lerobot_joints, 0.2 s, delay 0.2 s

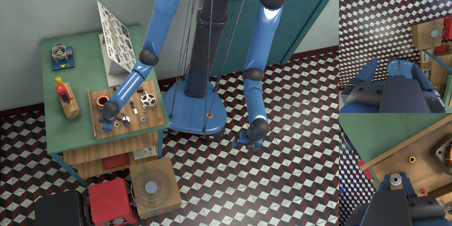R joints 23 27 61 -13 -81 63, 556 -474 26, 2 -25 -97, -100 -9 0, 33. L joints 2 28 81 0 -109 -2, 595 231 141, 0 0 -100, 0 -100 0, 94. Torso joints 754. Base. Camera 1103 -108 1356, -46 -3 -89, -15 99 4
{"right_j1.pos": 23.3, "right_j2.pos": 27.0, "right_j3.pos": 61.0, "right_j4.pos": -12.8, "right_j5.pos": -81.3, "right_j6.pos": 62.6, "right_grip.pos": 35, "left_j1.pos": 1.7, "left_j2.pos": 28.0, "left_j3.pos": 81.4, "left_j4.pos": 0.0, "left_j5.pos": -109.4, "left_j6.pos": -1.7, "left_grip.pos": 100, "t1.pos": 753.6, "forward.pos": 0.0, "left.pos": 0.0, "turn_left.pos": 0.0}

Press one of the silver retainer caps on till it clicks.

{"right_j1.pos": 23.3, "right_j2.pos": 26.7, "right_j3.pos": 62.6, "right_j4.pos": -12.8, "right_j5.pos": -82.6, "right_j6.pos": 62.2, "right_grip.pos": 0, "left_j1.pos": 1.7, "left_j2.pos": 27.9, "left_j3.pos": 81.4, "left_j4.pos": 0.0, "left_j5.pos": -109.4, "left_j6.pos": -1.7, "left_grip.pos": 100, "t1.pos": 753.6, "forward.pos": 0.1, "left.pos": 0.1, "turn_left.pos": 0.0}
